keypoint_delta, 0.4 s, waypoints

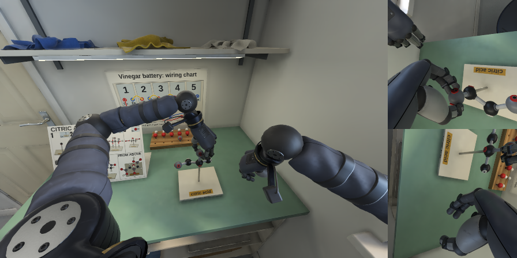R 225 381 273, 63 77 11, -70 49 51, 40, tips 15 19 124, 24 74 126, 7 74 125, -10 40 66, -21 39 60. L 26 376 388, -9 94 32, -76 -28 59, 23, tips 16 -25 124, 24 -64 125, 6 -63 125, -10 -43 57, -22 -42 51. Base. Head 36 34. Camera 591, 0 56 83, 100 0 0

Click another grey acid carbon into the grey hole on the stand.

R500500501502498498496502503t500500500i500501500r500500498l500500500 L501504501509504489487496507t503467488i498514496m500517493r500500499l500500500 B500500500 E500500
